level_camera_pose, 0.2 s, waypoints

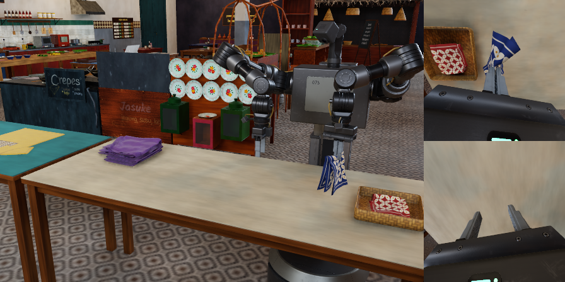R 211 537 1601, 0 100 0, 42 0 91, 59. L 475 482 1387, 0 100 0, -81 0 59, 2. Base. Camera 689, 0 29 96, 100 0 0
R553634650500600500542500591059 L619620597500600500419500559002 B500500500

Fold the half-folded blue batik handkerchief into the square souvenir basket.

L624620594501600500429500570001
